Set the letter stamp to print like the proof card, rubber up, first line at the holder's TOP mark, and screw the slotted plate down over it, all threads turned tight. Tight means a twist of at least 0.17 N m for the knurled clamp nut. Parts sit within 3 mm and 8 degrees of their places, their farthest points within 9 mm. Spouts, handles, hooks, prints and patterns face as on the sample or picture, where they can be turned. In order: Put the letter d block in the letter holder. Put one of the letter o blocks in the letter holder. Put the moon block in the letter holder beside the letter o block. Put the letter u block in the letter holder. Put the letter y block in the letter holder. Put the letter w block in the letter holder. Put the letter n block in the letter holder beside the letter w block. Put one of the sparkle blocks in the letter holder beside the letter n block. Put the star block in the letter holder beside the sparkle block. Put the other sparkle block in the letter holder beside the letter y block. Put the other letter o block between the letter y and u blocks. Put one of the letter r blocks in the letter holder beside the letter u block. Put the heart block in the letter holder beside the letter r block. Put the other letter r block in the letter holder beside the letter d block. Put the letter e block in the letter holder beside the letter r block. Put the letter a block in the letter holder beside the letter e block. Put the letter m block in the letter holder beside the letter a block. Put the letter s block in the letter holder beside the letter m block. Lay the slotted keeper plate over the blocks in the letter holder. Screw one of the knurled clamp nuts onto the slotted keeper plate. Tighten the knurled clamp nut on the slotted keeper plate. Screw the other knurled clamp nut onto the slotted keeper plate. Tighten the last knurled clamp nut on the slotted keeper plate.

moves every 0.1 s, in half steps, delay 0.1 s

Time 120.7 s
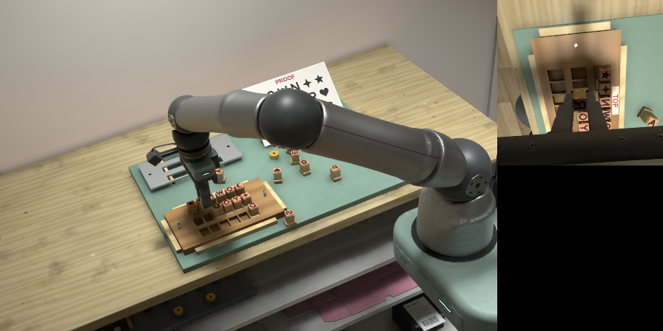C538 R447759549500600500459500591017e500664485

R502532501
R500536500
R498532499
R500528500
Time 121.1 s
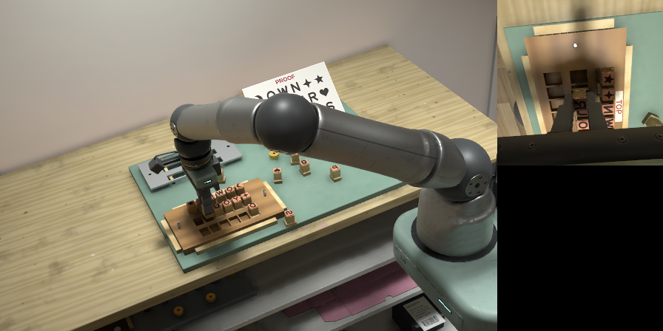C538 R447766549500600500459500591017e497667485

R502524501
R500514500
R500504500500500500510
R500504500500500500509
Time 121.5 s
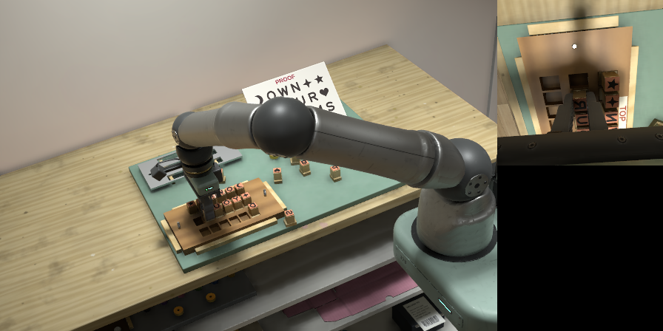C538 R447769549500600500459500591025e496669486

hold
hold
R500494500
R500478500
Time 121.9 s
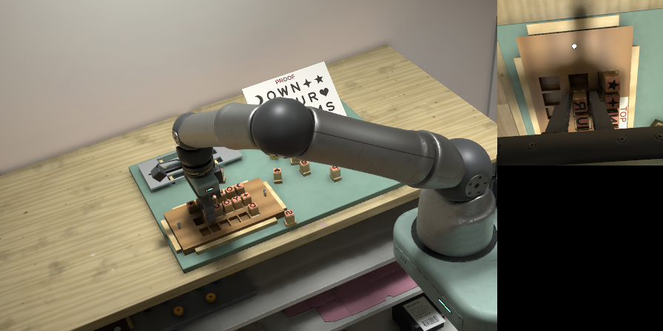C538 R447768549500600500459500591026e496669486

R502460504
R520446518500506500500
R541442532500512500504
R561458549500518500500e518470512
